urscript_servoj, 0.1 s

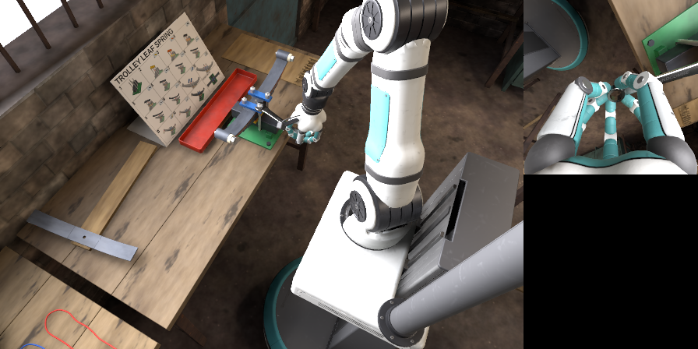R joints 46 18 134 5 22 37, 338 -277 1009, 9 -4 -100, 3 -100 4, 19, tips 0 -14 145, 22 -8 145, 14 21 146, -9 11 145, -11 -3 145. Torso joints 810. Base. Camera 123 423 1923, 25 -47 -85, -89 -46 0
servoj([0.8064, 0.3174, 2.3428, 0.0926, 0.3904, 0.6499])
rq_move(224)
set_thumb([0.000, -0.014, 0.145])
set_index([0.022, -0.008, 0.145])
set_middle([0.014, 0.021, 0.146])
set_ring([-0.009, 0.011, 0.145])
set_little([-0.011, -0.003, 0.145])
set_torso([0.810])
set_base([0.000, 0.000, 0.0000])

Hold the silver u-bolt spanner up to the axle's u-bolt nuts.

servoj([0.8234, 0.3237, 2.3311, 0.1199, 0.3940, 0.5824])
rq_move(249)
set_thumb([0.002, -0.005, 0.140])
set_index([-0.002, 0.006, 0.127])
set_middle([-0.001, -0.006, 0.126])
set_ring([0.007, 0.002, 0.136])
set_little([-0.004, 0.002, 0.141])
set_base([0.000, 0.000, 0.0001])
